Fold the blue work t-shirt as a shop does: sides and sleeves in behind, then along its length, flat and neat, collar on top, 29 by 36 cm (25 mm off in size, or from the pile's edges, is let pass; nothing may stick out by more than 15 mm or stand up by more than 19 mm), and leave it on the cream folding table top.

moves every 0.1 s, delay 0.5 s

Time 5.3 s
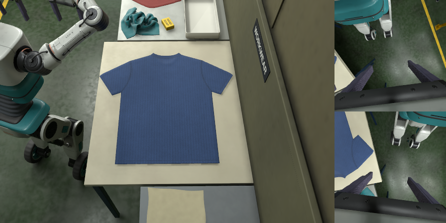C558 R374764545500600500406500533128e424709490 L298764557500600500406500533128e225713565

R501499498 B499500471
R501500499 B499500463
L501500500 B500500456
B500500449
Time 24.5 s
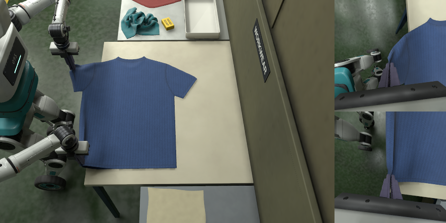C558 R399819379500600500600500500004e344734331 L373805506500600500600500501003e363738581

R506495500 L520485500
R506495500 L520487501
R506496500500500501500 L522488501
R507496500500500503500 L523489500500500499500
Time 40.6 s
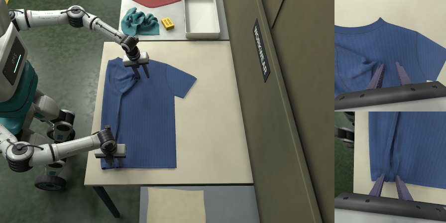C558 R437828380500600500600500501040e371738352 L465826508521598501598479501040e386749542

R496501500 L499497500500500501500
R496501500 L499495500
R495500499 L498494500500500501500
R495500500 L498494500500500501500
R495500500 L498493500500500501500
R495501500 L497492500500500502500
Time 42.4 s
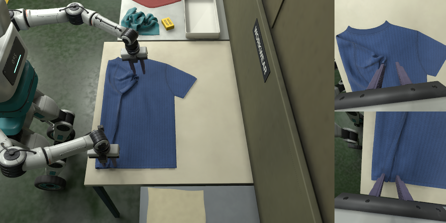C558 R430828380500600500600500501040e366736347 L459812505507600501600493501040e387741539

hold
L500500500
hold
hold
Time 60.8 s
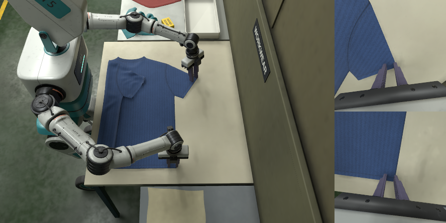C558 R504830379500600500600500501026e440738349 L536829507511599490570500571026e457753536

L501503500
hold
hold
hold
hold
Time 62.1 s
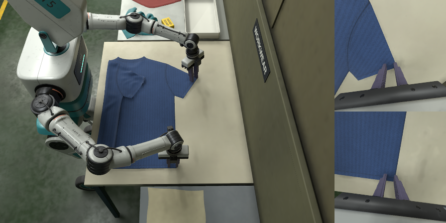C558 R504830379500600500600500501023e440738350 L535829507511599490570500571025e457753535

R497504500 L499504499
R497504499500500501497 L499504499500500501497
L498505498
R498505500500500500497
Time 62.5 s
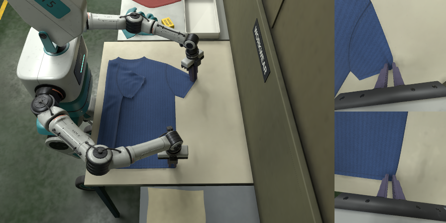C558 R504830379500600500600500501013e439738349 L535829506511599489570500571013e457753536

R497505500 L498504498
R497504500 L498504498
R497504499 L498504498
R497505499
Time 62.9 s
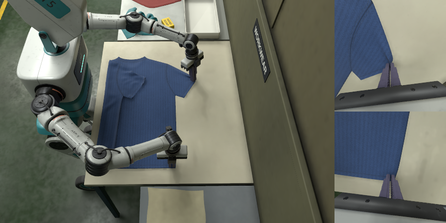C558 R503830379500600500600500501006e439738348 L535829506511599489570500571004e457753536

L499505499
hold
hold
hold
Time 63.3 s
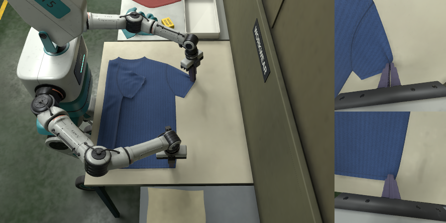C558 R502830379501600500600499501000e438738348 L534829505511599489570500571004e457754537

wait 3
R498502500500500502500
R498500500500500503500
R500498500500500503500
R501497500500500502510
R502497500500500502500
R504497500500500502520
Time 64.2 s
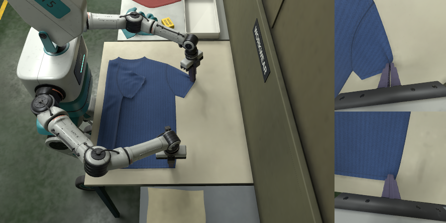C558 R502830379501600500600499501000e438738348 L534829505511599489570500571004e457754537

R505498501500500503500
R504499501500500503528
R504501501
R504502499500500501507
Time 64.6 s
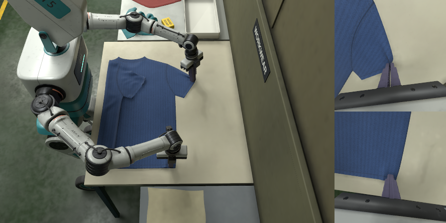C558 R502829379497600500600503501000e439738349 L534829505511599489570500571004e457754537

R503502500500500501500
R502502501500500501500
R501503500
R501504500
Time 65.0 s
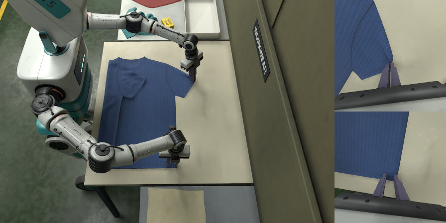C558 R503828379493600500600507501028e442738352 L534829505511599489570500571004e457754537

R501504500
R501504500
hold
hold
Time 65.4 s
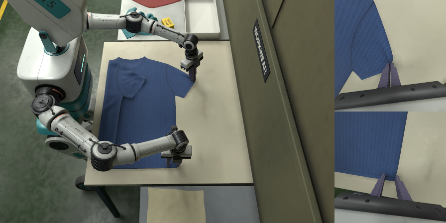C558 R504828379492600500600508501035e443739353 L534829505511599489570500571004e457754537

hold
hold
hold
hold
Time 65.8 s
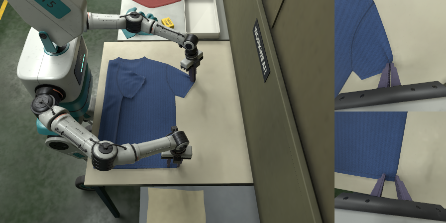C558 R505829379492600500600508501035e443740354 L534829505511599489570500571004e457754537

R500503500
R500504500
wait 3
R499504500500500501494
hold
R498505500500500501490
R497505500500500501490
R496504499500500501496
R496504499
R496504499500500501490
R496505499500500501490
R496504499500500501492
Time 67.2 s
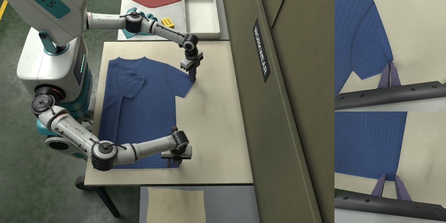C558 R505830380492600500600508500025e443740353 L534829505511599489570500571004e457754537

R496504499
R496505499500500501493
R496505499
R496504499500500501495
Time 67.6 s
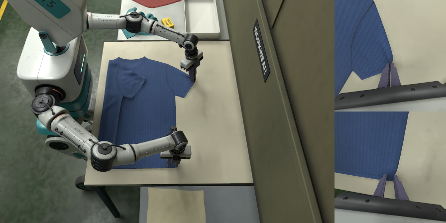C558 R503830380492600500600508501016e442739353 L534829505511599489570500571004e457754537

R496505499
R496505499
R496505499
hold
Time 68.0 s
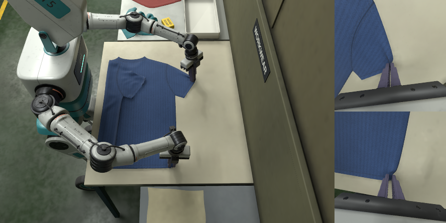C558 R502830380492600500600508500007e442739352 L534829505511599489570500571004e457754537

hold
hold
hold
R498506499
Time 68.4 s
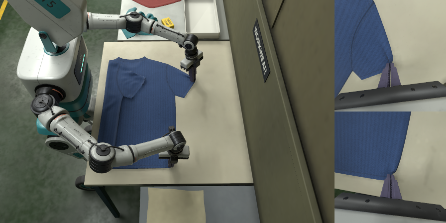C558 R501830380492600500600508501002e441739351 L534829505511599489570500571004e457754537

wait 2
R498504499500500500500 L499501499501501500500
R498503499 L499497499
R498501499 L499493500500501500500
R498499499499500500500 L499489501500501500500
R498497499 L498488500500501500500
R499495500500500499500 L498487500500501500500
R500494500 L498485500500502500500
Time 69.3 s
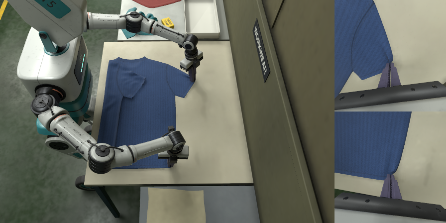C558 R501830380493600500600507501002e441739351 L534829505511599490571499571004e457753538

R500494500500500499500 L497484500501503500500
R499494500500500498500 L496484500501504501500
R499493500500500498500 L495483500502504501500
R499493500500500498500 L493481500502505500500
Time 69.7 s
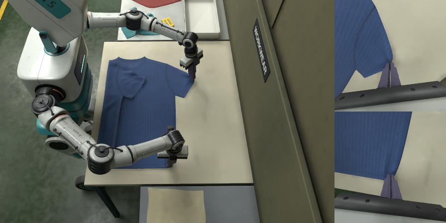C558 R501828379493600500600507501002e440738350 L533824505511599490572499570004e457751540

R498493500500500498500 L492481500502505500500
R497493500500500498500 L491482501501505501500
R497494500 L491482500501505501500
R497494500500500499500 L491482500502505501500
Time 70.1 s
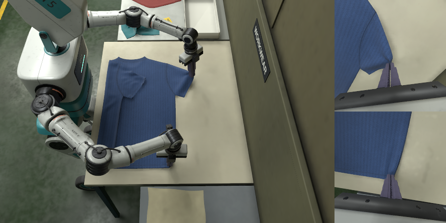C558 R500825379496600500600504500002e438737348 L531817505510599491575499566004e457748542

R497494499 L490483500502505501500e497489507
R497494499 L489483500502506501500e499488506
R497494500 L489485500502506501500
R496495500500500500500 L490486500501506501500
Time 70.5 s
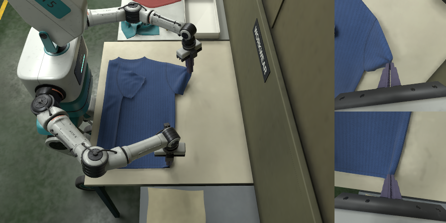C558 R499823380498600500600502501002e436735346 L528808505509599493580497560004e456744546

R496494500 L490485500501506501500
R496496500 L490488500501505501500
R497496500 L490490500501504501500
R497497500 L491491500501504501500
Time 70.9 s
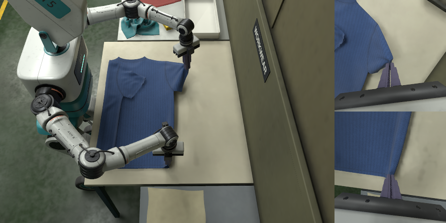C558 R498820379499600500600501500002e434735344 L523801505507600495585496553004e455740549

R497497500 L493492500501504501500
L496495500501502501500
hold
hold
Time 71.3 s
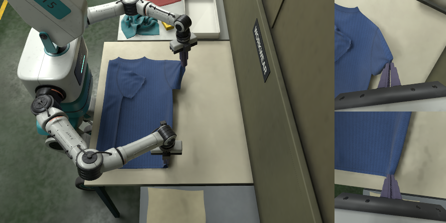C558 R496818379499600500600501500002e433734343 L519796505506600496589496546004e454738551

hold
hold
hold
hold
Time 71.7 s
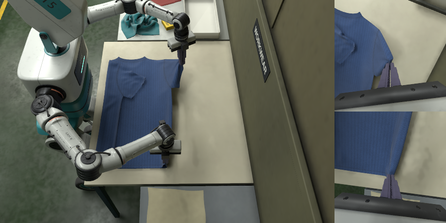C558 R496817379499600500600501500002e432734343 L517793505505600497590497543004e454737552

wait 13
R499497500500500499500 L497497500500502500500
R498495500 L493493500501503500500
R497494500500500499500 L491491500501504501500
R497494500500500499500 L490491500501504501500
R497494501500500498500 L489491501501505501500
R496493501500500498500e493494495 L489490501500505501500
R495493500 L488490500500505502500
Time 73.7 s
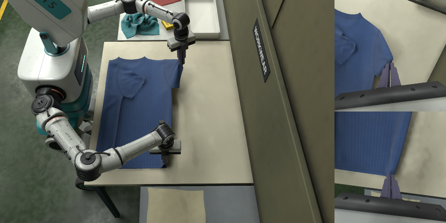C558 R495816379500600500600500500002e432733342 L516792505505600497591497541004e453736552

R496494500500500499500 L487491500501505502500
R495495500500500498500 L485492500501506501500
R495494500500500498500 L484491501501507501500
R494494500500500498500 L484491501501507502500
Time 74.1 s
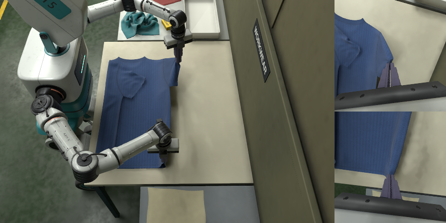C558 R494813380503600500600497500002e429732340 L511788505503600498594497534004e452734555

R494495500500500497500 L484493500501506502500
R494496500500500497500 L482494500501507501500
R493496500500500496500 L481493500500507500500
R492497500500500496500 L480494500500507500500e493495511
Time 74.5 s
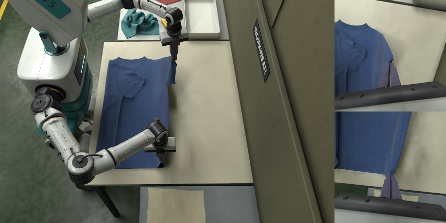C558 R492811380505600500600495500002e426731338 L505784505502600499597499526004e451733557

R492497500500500496500 L479494500500508501500e493491510
R491497499500500496500 L479495500500508501500e492489510
R491497499500500495500 L479496500500508501500e492492510
R492498500500500495500 L479497500500508501500
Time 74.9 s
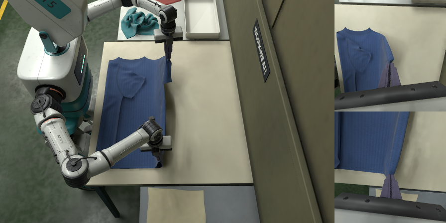C558 R489809380510599500599490500002e422731335 L497781506501600500599499516004e449732561

R492499500500500496500 L480498500500508500500
R492501500500500496500 L480502499500509500500
R492502500501500496500 L481506500500509501500
R492504500501500496500 L482510500500509501500
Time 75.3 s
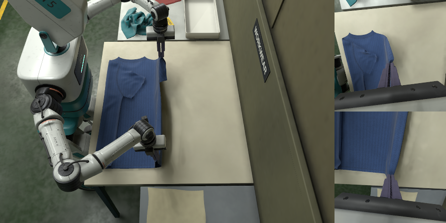C558 R485807379517598500598483501002e416732332 L488779505500600500600500504004e446728565

R493505500500500495500 L483513500500509500500
R493506500500500495500 L483515500500510500500
R493506500500500495500 L483517500500510501500
R493507499500500496500 L484519500500509501500
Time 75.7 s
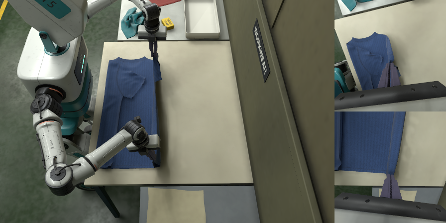C558 R482807379524597500597476500002e410733329 L479780505500600500600500491004e443729569

R493507500500500496500 L485520500500509500500
R493507500500500496500 L485518500500509500500
R494506500500500495500 L485516500500508500500
R494506500500500496500 L485515500500508500500e495502505
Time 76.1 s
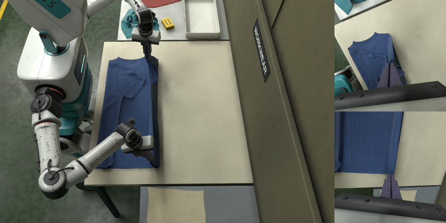C558 R478810379531595500595469500002e404735327 L472786505500600500597500476004e441733573

R494506500500500497500 L485515499500508501500e496503505
R494506500500500497500 L486514500500507501500
R495505499500500497500 L487513500500507500500
R494505500500500497500 L487513500500507500500
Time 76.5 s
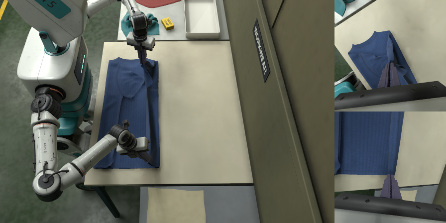C558 R475813379537593500593463500002e399738326 L465794505500600500593500464004e439737575

R495505500500500497500 L487513500500507500500
R495505500500500497500 L488512500500506500500
R495505500500500497500 L489511500500506500500
R495505500500500497500 L490511500500506500500
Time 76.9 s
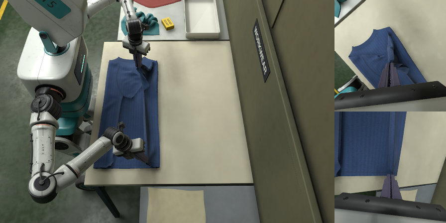C558 R473815379541591500591459500002e395739325 L459800505500600500589500454004e437739577

R496504500500500497500 L490511500500505500500
R497504500 L491510500500505500500
R497504500500500498500 L491509500500505500500
R497504500500500498500 L493508500500504500500
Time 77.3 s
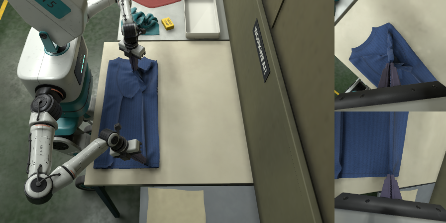C558 R471818379545589500589455500002e391740325 L454806505500600500584500445004e436741578

R497503500500500498500 L493507500500504501500
L496505500
hold
R500500500
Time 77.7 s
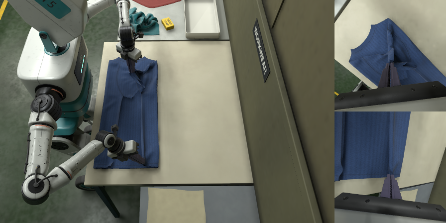C558 R469819379549587500587451500002e389741324 L450810505500600500579500439004e435743579

hold
hold
hold
hold
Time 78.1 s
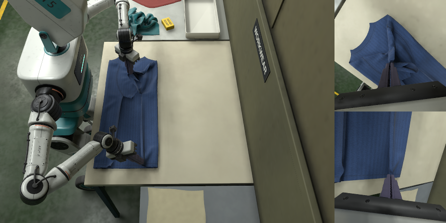C558 R468820380550587500587450500002e388741324 L448812505500600500577500436004e434745579

hold
hold
hold
hold
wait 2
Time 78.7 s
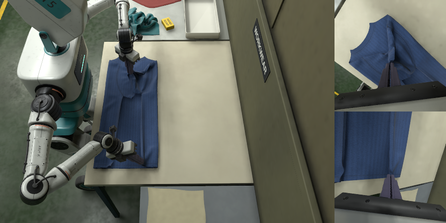C558 R468820379550587500587450500002e388741324 L448812505500600500577500436004e434744579

hold
R498501500 L498501500
R497502500500500501500 L495503500
R496502500500500502500 L493505500500501501500
R495502500500500502500 L493506500
R495502500500500502500 L492506500500501502500
R494503500500500502500 L491506500500501502500
R494503500500500502500 L491506500500502502500
R494503500500500503500 L492507500
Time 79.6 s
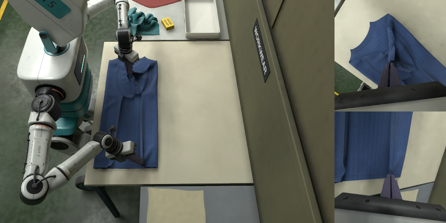C558 R467821379549587500587451500002e388741324 L446813505499600500576501436004e434745579

R495503500 L492507500500501502500
R495503500500500502500 L491507500500501503500
R494504500500500503500 L491507500500500503500
R495503500500500503500 L492507500500500502500
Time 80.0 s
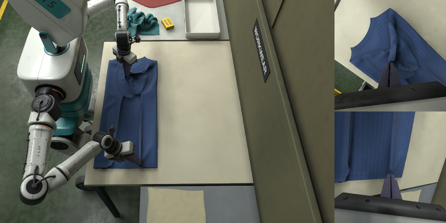C558 R465822380546589500589454500002e387741324 L443816505496600500575503434004e434747580

R496503500500500502500 L492507500500500502500
R496503500500500502500 L493506499500500502500
R496503500500500502500 L494505499500500502500
R497503500500500502500 L495505500500500502500
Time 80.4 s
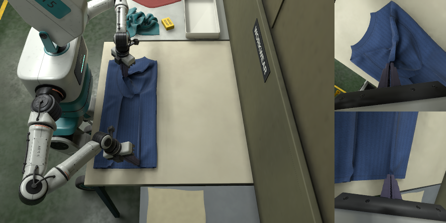C558 R462823380543591500591457500002e387741324 L439819505493600500574505433004e433749580

R498503500500500502500 L495505500500500502500
R498502500 L496504500
R499501500500500501500 L498502500500500501500
L499500500
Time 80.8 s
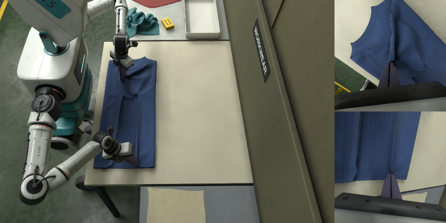C558 R461825380540592500592460500002e387741324 L436822505490600500574507433004e433750579

hold
hold
hold
L503497500500497499500
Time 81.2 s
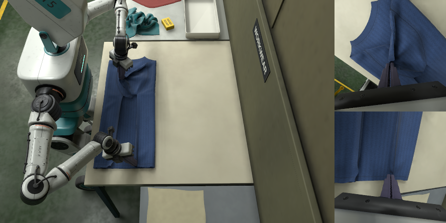C558 R460826380538593500593462500002e388741324 L434823505488599500574509433004e433751579

L505494500500495499500
L507492501501493499500
L508491501501491499500
L509489501501490498500
L510488501501490498500
